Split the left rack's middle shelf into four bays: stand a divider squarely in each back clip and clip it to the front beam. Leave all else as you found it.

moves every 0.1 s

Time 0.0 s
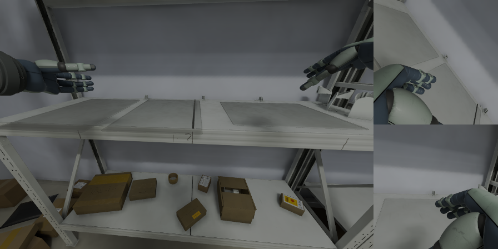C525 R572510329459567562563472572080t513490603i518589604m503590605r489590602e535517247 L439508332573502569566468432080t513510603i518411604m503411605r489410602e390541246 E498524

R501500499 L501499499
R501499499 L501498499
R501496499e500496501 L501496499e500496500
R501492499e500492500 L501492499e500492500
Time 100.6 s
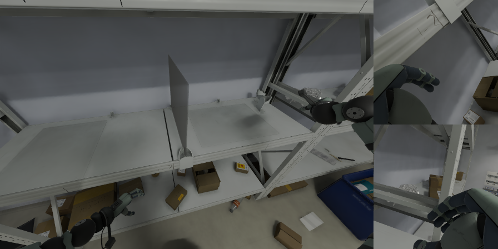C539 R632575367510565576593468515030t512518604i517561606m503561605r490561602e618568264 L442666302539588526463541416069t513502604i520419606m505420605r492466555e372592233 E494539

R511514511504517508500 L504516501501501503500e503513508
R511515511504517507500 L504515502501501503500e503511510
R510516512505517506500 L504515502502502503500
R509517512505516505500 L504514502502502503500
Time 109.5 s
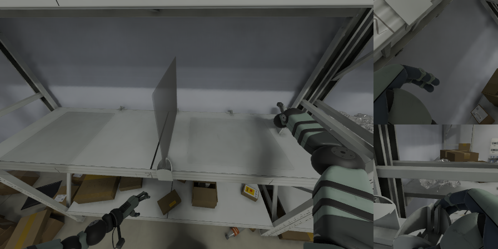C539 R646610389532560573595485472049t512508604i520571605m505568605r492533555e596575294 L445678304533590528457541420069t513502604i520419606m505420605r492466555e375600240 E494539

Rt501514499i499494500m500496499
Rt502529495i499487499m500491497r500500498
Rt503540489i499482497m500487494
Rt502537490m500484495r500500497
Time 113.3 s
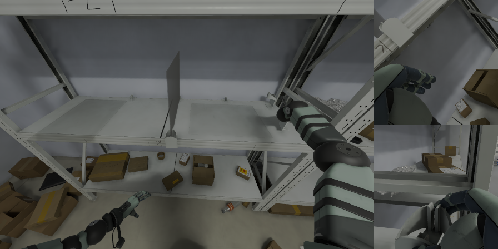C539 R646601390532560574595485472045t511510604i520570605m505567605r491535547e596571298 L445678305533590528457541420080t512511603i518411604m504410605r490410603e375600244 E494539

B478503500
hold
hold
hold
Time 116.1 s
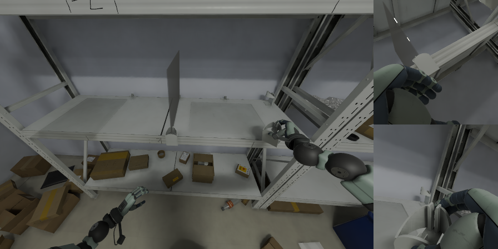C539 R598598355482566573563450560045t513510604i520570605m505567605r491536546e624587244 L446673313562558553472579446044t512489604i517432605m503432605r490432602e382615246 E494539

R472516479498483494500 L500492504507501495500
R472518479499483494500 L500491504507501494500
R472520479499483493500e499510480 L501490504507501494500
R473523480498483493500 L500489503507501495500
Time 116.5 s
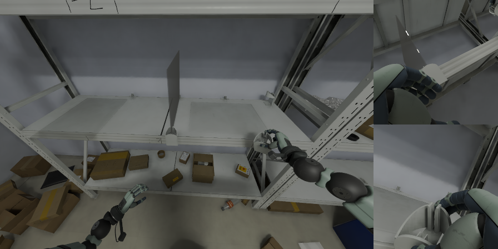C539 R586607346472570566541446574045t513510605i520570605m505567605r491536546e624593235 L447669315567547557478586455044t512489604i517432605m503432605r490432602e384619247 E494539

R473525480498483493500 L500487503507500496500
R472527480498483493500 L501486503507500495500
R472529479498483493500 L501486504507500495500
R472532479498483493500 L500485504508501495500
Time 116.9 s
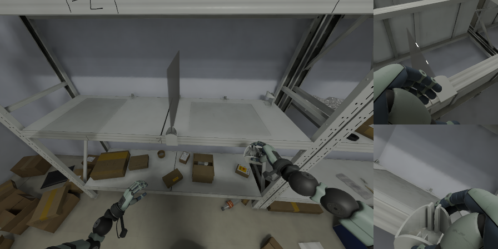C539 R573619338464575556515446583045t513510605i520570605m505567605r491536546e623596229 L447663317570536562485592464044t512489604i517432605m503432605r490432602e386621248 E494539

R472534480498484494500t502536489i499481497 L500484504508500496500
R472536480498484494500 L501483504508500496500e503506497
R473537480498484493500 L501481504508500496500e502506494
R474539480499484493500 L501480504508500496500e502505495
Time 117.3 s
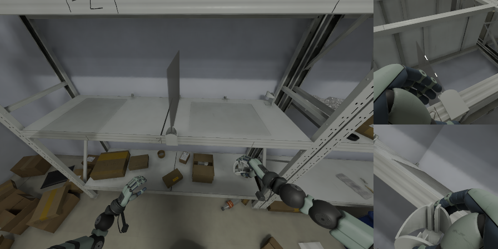C539 R561635329460580544489448585045t511510604i520570605m505567605r491536546e623596229 L448655319572524565490596475044t512489604i517432605m503432605r490432602e388624247 E494539

R474539481499484494500 L501479504508499496500e502504497
R474540482498485494500 L501479504508499496500e502503499
R475540483498486494500 L500478504508499497500e501501500
R480537485499488494500e494465572 L500480504506499498500e500500499
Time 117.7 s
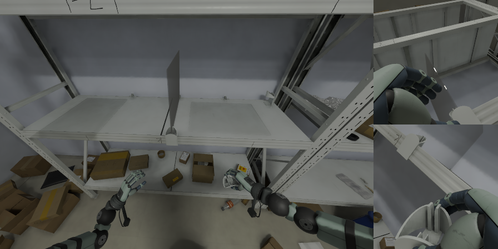C539 R550653322459585534466452581045t511510604i520570605m505567605r491536546e624590243 L448645322572513568495599487044t512489604i517432605m503432605r490432602e388625247 E494539

R484533487499489494500e485472574 L500482503505499498500e500500499
R482533486499489495500 L500481503506499498500
R479536485499488495500t505536489 L501478502507499498500
R479538485499488496500 L501477502507499498500
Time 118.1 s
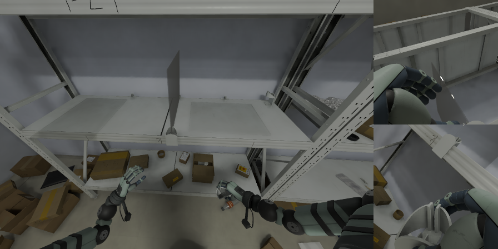C539 R542669316461589525449457574045t512510604i520570605m505567605r491536546e617585271 L448637323571504570498600495044t512489604i517432605m503432605r490432602e388624247 E494539

R482533487499490496500 L501481502506499498500
R487523491499493497500 L501486502504500499500
R494511495 L500492500502500499500
hold
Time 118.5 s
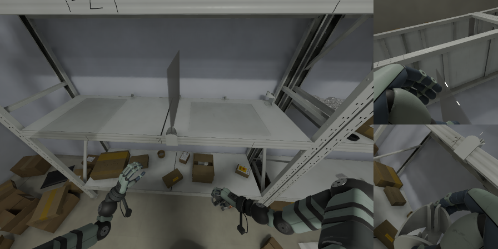C539 R538678312462590521442459570045t512510604i520570605m505567605r491536546e610591280 L449632324571500571500600500044t512489604i517432605m503432605r490432602e388623248 E494539

hold
hold
hold
hold
R500499501
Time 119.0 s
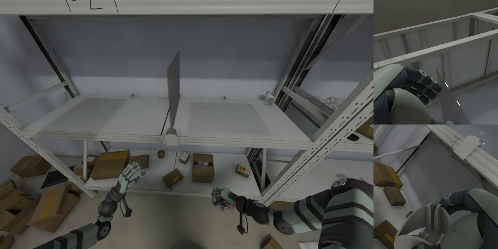C539 R538678312462590521442459570045t512510604i520570605m505567605r491536546e610591280 L448632324571500571500600500044t512489604i517432605m503432605r490432602e388623248 E494539

hold
hold
hold
B500501500
B502504500
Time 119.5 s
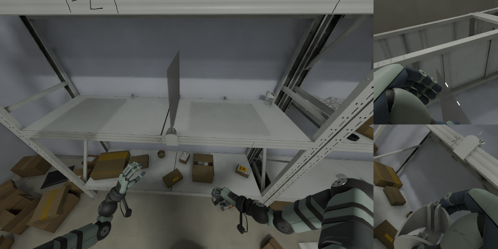C539 R538678313462590521442459570045t512510604i520570605m505567605r491536546e610591280 L448632324571500571500600500044t512489604i517432605m503432605r490432602e388623248 E494539

L500500499 B504510500
B506517500
R498499500 B508524500
B510530500
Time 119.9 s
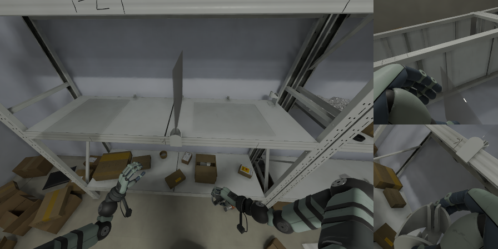C539 R537678313462590521442459570045t512510604i520570605m505567605r491536546e611591280 L448632324571500571500600500044t512489604i517432605m503432605r490432602e389623248 E494539

B512535500
B514540500
B516545500
B517549500
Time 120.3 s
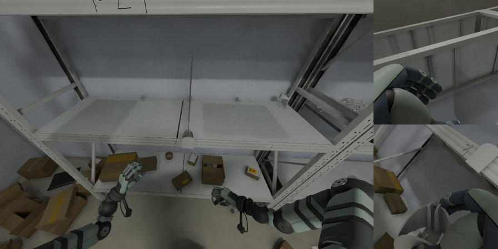C539 R538678313462590521442459570045t512510604i520570605m505567605r491536546e612591280 L448632324571500571500600500044t512489604i517432605m503432605r490432602e390623248 E494539

B519553500
B520557500
B521561500
B522564500
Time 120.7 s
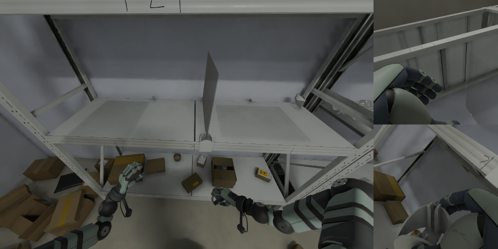C539 R538678313462590521442459570045t512510604i520570605m505567605r491536546e613591279 L448632324571500571500600500044t512489604i517432605m503432605r490432602e391623247 E494539

B523566500
B524567500
B524568501
R500500499 B524569501
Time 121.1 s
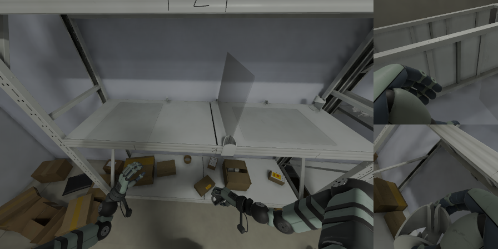C539 R538678313462590521442459570045t512510604i520570605m505567605r491536546e614591279 L449632324571500571500600500044t512489604i517432605m503432605r490432602e392623247 E494539

B524569500
B524568500
B524567500
B523565500
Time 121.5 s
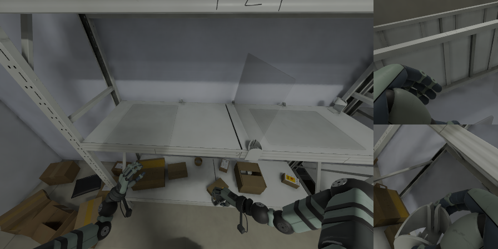C539 R538678313462590521442459570045t512510604i520570605m505567605r491536546e614591279 L449632324571500571500600500044t512489604i517432605m503432605r490432602e392623247 E494539

B522563500
B521560500
B520557500
B519553500
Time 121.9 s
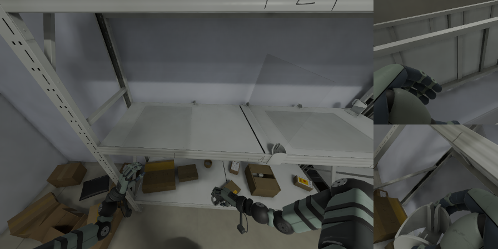C539 R538678313462590521442459570045t512510604i520570605m505567605r491536546e614591279 L449632324571500570501600500044t512489604i517432605m503432605r490432602e391623247 E494539

B517548500
B515544500
B513539500
B512533500
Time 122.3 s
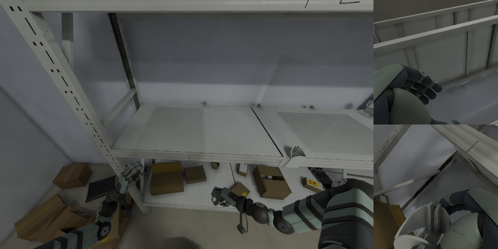C539 R538678313462590521442459570045t512510604i520570605m505567605r491536546e613591280 L449632324571500570501600500044t512489604i517432605m503432605r490432602e390623247 E494539

B510527500
B508522500
B505516500
B503509500
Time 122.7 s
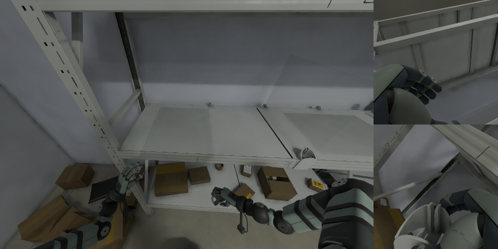C539 R539678313462590521442459570045t512510604i520570605m505567605r491536546e611591280 L449632324571500570501600500044t512489604i517432605m503432605r490432602e389623247 E494539

hold
hold
hold
hold
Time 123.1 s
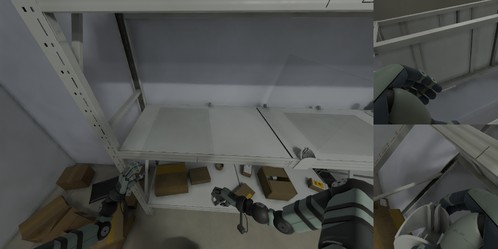C539 R538678313462590521442459570045t512510604i520570605m505567605r491536546e609591280 L448632324571500571500600500044t512489604i517432605m503432605r490432602e387623248 E494539

hold
hold
hold
hold
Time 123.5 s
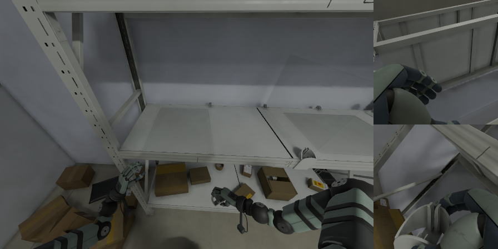C539 R538678313462590521442459570045t512510604i520570605m505567605r491536546e610591280 L449632324571500571500600500044t512489604i517432605m503432605r490432602e388623248 E494539

L499499497
L490499489501501501500e496499490
L481499484503502502500e494500482
L473499497e498503488
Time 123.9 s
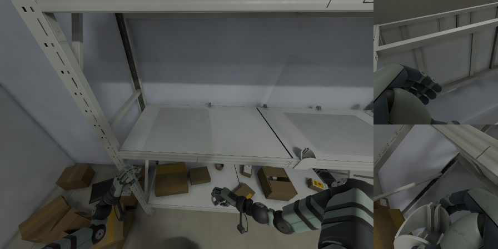C539 R538678313462590521442459570045t512510604i520570605m505567605r491536546e610591280 L443632320572499569499600502044t513489604i517432605m503432605r490432602e386623244 E494539

L470499518e506507502
L476499534499500500500
L484499541498499499500
L489498538498499499500
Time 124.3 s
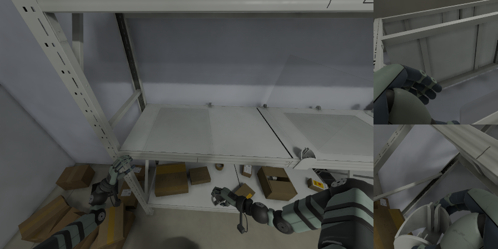C539 R538678313462590521442459570045t512510604i520570605m505567605r491536546e610591280 L434632335572500569499600501044t513489604i517432605m503432605r490432602e391627248 E494539

L492498528499499499500
L496499514499499499500
hold
L500499499
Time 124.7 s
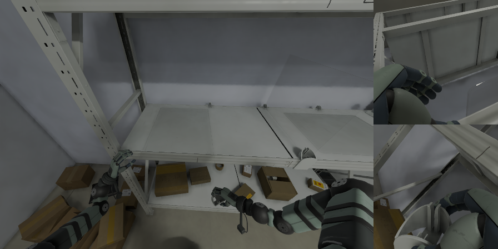C539 R538678313462590521442459570045t512510604i520570605m505567605r491536546e610591280 L432632341571500570500600500044t513489604i517432605m503432605r490432602e395629254 E494539

hold
hold
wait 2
L501499498
hold
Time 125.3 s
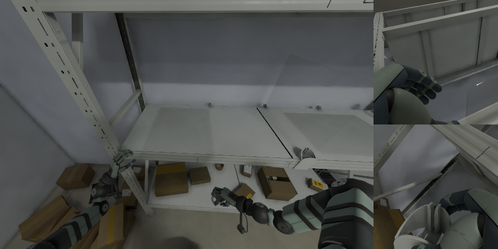C539 R538678313462590521442459570045t512510604i520570605m505567605r491536546e610591280 L432632341571500570500600500044t513489604i517432605m503432605r490432602e395629254 E494539

hold
hold
L512499502t500496500i500503500m500504500r500503500
L524498506t500495500i500505500m500505500r500505500
L529498508501500501500i500505500m500505500
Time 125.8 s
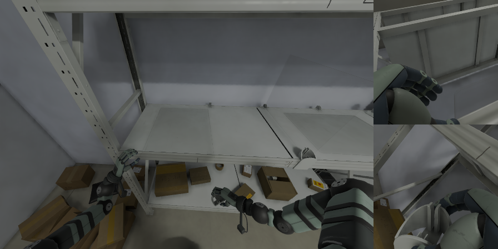C539 R538678313462590521442459570045t512510604i520570605m505567605r491536546e610591280 L439631343571500570500600500037t513486604i517435605m503436605r490435602e396628255 E494539

L528498508t500496500i500505500m500505500r500505500
L522498506t500497500i500505500m500505500r500505500
L515499504t500497500i500505500m500505500r500505500
L508499501500501500500t500497500i500505500m500505500r500505500
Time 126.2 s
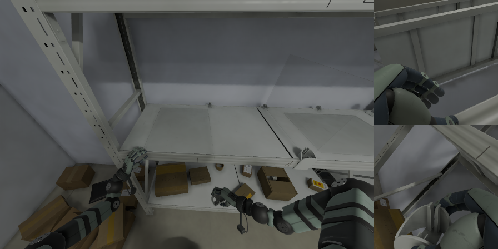C539 R538678313462590521442459570045t512510604i520570605m505567605r491536546e610591280 L448631346571500570499600500028t513482604i517441605m503442605r490441602e398628259 E494539

Lt500497500i500505500m500505500r500505500
Lt500496500i500505500m500505500r500505500
Lt500496500i500505500m500505500r500505500
Lt500496500i500506500m500505500r500505500
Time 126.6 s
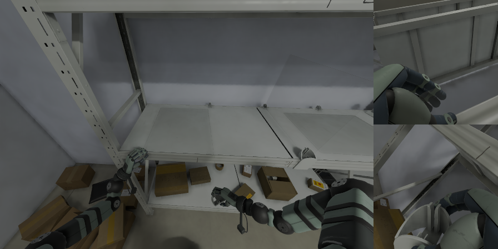C539 R538678313462590521442459570045t512510604i520570605m505567605r491536546e610591280 L448631346572500570499600500018t513478604i517447606m503448605r490447602e398628259 E494539

Lt500496500i500506500m500505500r500505500
Lt500496500i500506500m500505500r500505500
Lt500496500i500506500m500505500r500505500
Lt500501500i500506500m500506500r500505500
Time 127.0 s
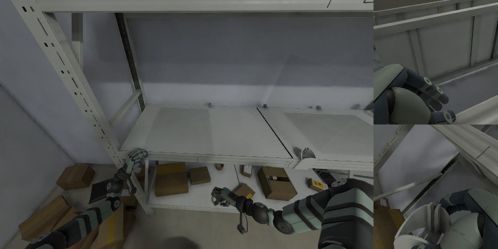C539 R538678313462590521442459570045t512510604i520570605m505567605r491536546e610591280 L448631346572500570499600500008t513475605i517454606m503454606r490453602e398628259 E494539

L500499499t500498500i500503500m500501500r500506500
Lt500490497i500505497m500501498r500506500
Lt502478492i499511494m500504497
L500499498t504468485i499515490m501507495
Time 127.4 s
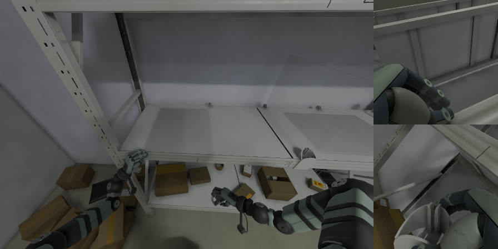C539 R538678313462590521442459570045t512510604i520570605m505567605r491536546e610591280 L448631346572500570499600500000t513471603i517460604m503458603r490459603e398628259 E494539

L499498491t504469485i499514492
L499498483i499516491m501506497r501506497e491499488
Rt505537488 L498498473r501507496
L498499466
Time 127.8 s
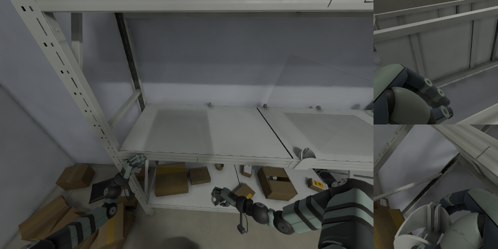C539 R538678313462590521442459570045t513510604i520570605m505567605r491536546e610591280 L447631338572500570499600500000t513470604i518460604m505459603r490460602e394627254 E494539

L498499464r501505497
L498499464t504470484
L498499464
L499499464
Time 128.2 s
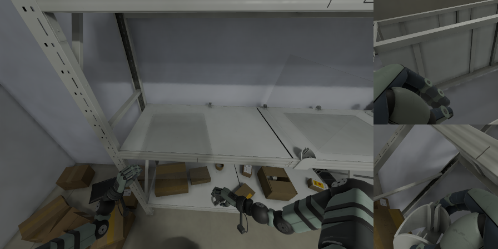C539 R538678313462590521442459570045t514510605i520570605m505567605r491536546e610591280 L446631323571500570499600500000t513470604i518460604m505459603r490460602e387623246 E494539

L499499464
L499499466e491493481
L499499472e493495483
L499499479e496498488
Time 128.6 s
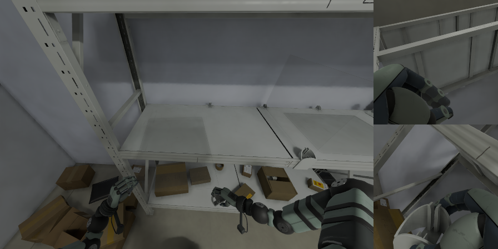C539 R538678313462590521442459570045t514510605i520570605m505567605r491536546e610591280 L446631310571500570499600500000t513470604i518460604m505459603r490460602e383620238 E494539

Rt502536488i498480497 L499499489e498499493
L500499496
hold
hold
Lt503477490i499512494m499504498r501503499
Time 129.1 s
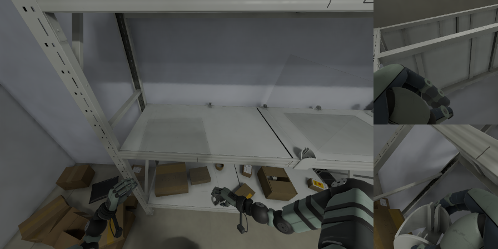C539 R538678313462590521442459570045t513510604i520570605m505567605r491536546e610591280 L446631308572500570499600500000t513471604i517460604m505459603r490460602e382619236 E494539

Lt501492497i499504498m500501499r500501500
Lt500501500i501500500m501500500r500499500
Li501499500m500499500
Lm500498500r500499500
Lt500499499i500498500r500498500
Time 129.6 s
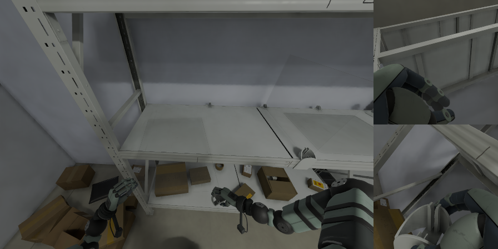C539 R538678313462590521442459570045t513510604i520570605m505567605r491536546e610591280 L446631309572500570500600500003t513474604i517459604m505458603r490459602e382619236 E494539

Lt500501499i500496500m501497500r500496500
Lt500505500i501490501m501491502r500491500
Lt500507500i500488501m500488502r500488500
Lt500505501i500490501m499490502r500491500
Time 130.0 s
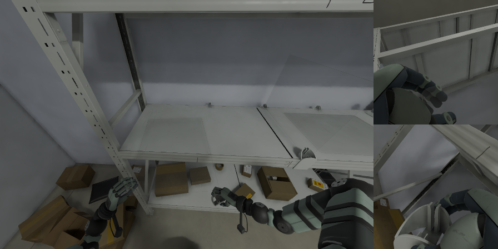C539 R538678313462590521442459570045t513510604i520570605m505567605r491536546e610591280 L446631309572500570500600500018t513479604i518448605m506448604r490449602e382619236 E494539

Lt500501501i500494501m498494501r500492501
Lt500498501i500497501
Lt500498500m499498500
Li500499500
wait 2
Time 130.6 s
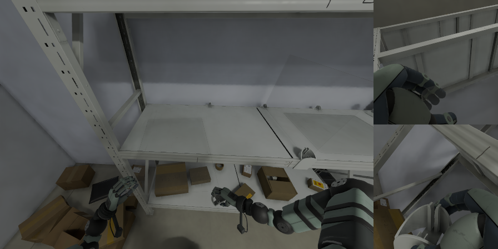C539 R538678313462590521442459570045t513510604i520570605m505567605r491536546e610591280 L446631309572500570500600500022t513478604i518444605m504443605r490443603e382619236 E494539

hold
L500499512500498500500
L499499527500497500500
Rt502536489 L499499539500496500500
L498499544500495500500
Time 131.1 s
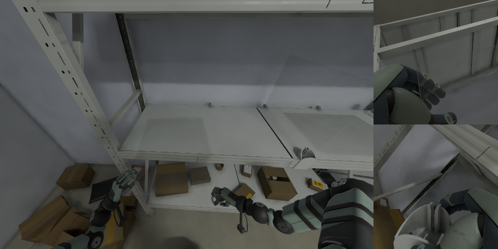C539 R538678313462590521442459570045t513510604i520570605m505567605r491536546e610591281 L445631319569500572500600500022t513478604i518444605m504443605r490443603e385622242 E494539

L498498546500495500500
L498499544500495499500
L498499537500495499500e517511519
L499499528499496500500e513508513
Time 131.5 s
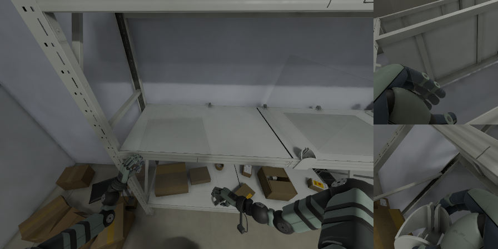C539 R538678313462590521442459570045t512510604i520570605m505567605r491536546e610591280 L445631338564499577500600500022t513478604i518444605m504443605r490443603e392627251 E494539

L499498515
hold
hold
hold
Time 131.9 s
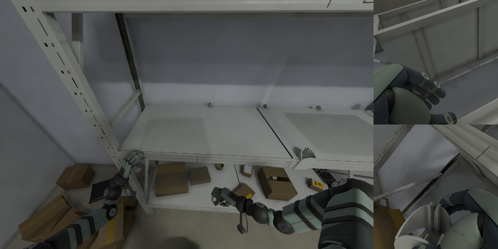C539 R538678313462590521442459570045t512510604i520570605m505567605r491536546e610591280 L444631342562500578500600500022t513478604i518444605m504443605r490443603e394628253 E494539

hold
hold
L499500498
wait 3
Lt500496500i500504500m500503500r500504500
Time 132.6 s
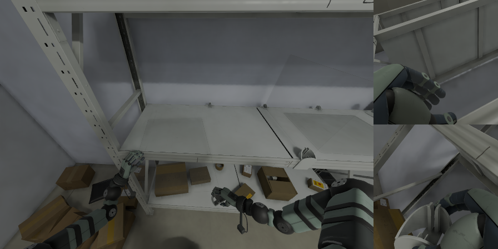C539 R538678313462590521442459570045t512510604i520570605m505567605r491536546e610591280 L444631342562500578500600500022t513478604i518444605m504443605r490443603e394628253 E494539

Lt500495500i500505500m500504500r500506500
Lt500495500i500505500m500504500
Lt500501500i500506500m500505500r500506500
Lt500501500i500506500m500505500r500506500
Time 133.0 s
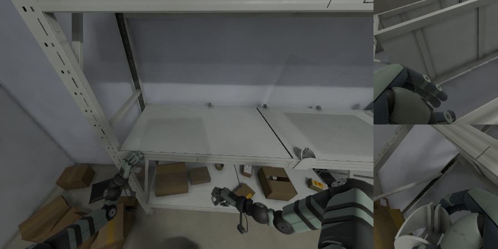C539 R538678313462590521442459570045t512510604i520570605m505567605r491536546e610591280 L444631342562500578500600500014t513476605i518450606m504449605r490450603e394628253 E494539

Li500506500m500505500r500506500
Li500506500m500505500r500506499
Li500505500m500505500r500505499
Lm500505500
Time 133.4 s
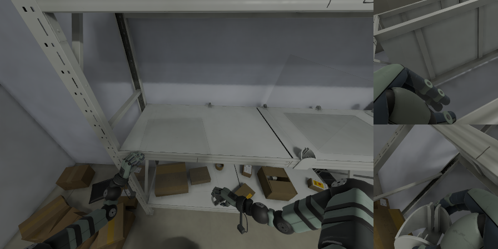C539 R538678313462590521442459570045t512510604i520570605m505567605r491536546e610591280 L444631342562500578500600500008t513477605i518457606m504455605r490457602e394628253 E494539

Lt500495499i499504499m499500500
Lt501483495i499509496m500503498
Lt503472489i498515493m500506496r500504500
Lt504466483i498518490m501509495
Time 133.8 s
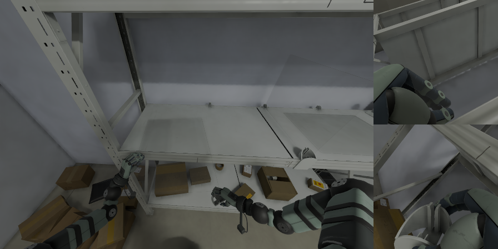C539 R538678313462590521442459570045t512510604i520570605m505567605r491536546e610591280 L444631342562500578500600499000t513472604i518461605m504459603r490459602e394628253 E494539

hold
Li497519489r501505497
Lr501506497
hold
Rt504536489 Lm499505498
hold
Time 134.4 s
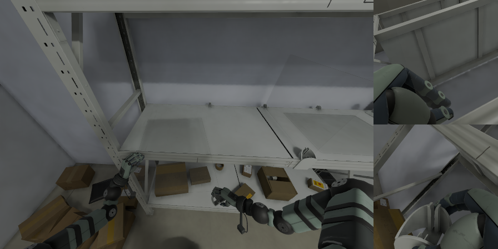C539 R538678313462590521442459570045t512510604i520570605m505567605r491536546e610591280 L444631342562500578500600500000t513472604i518461604m504460603r489460602e394628253 E494539

L500498499
L500497499
hold
hold
Lt504468483r502506497
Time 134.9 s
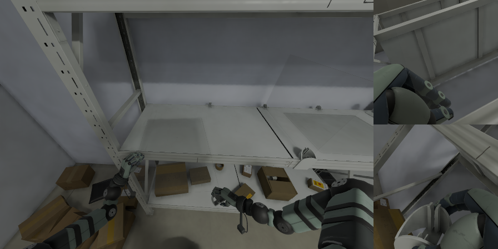C539 R538678313462590521442459570045t512510604i520570605m505567605r491536546e610591280 L444631342562500578500600500000t513472604i518461604m503460603r489460602e394628253 E494539

L500497499
L501490499500500503500
L501480499500499506500
L502467499500499510500
